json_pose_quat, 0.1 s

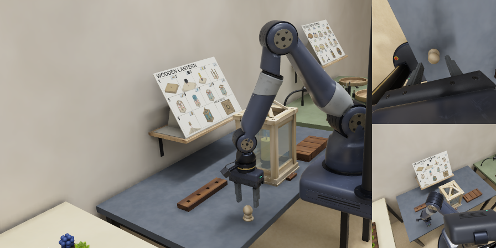R 304 253 790, 0 0 -100, 100 0 0, 57. Base. Camera -339 1213 1462, 65 -70 -31, -75 -66 -9
{"arm": {"position": [0.304, 0.253, 0.790], "rotation": [0.001, 0.708, 0.706, -0.001], "gripper": 0.057}, "base": [0.000, 0.000, 0.000]}

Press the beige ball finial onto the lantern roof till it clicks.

{"arm": {"position": [0.304, 0.253, 0.766], "rotation": [0.001, 0.708, 0.706, 0.000]}}
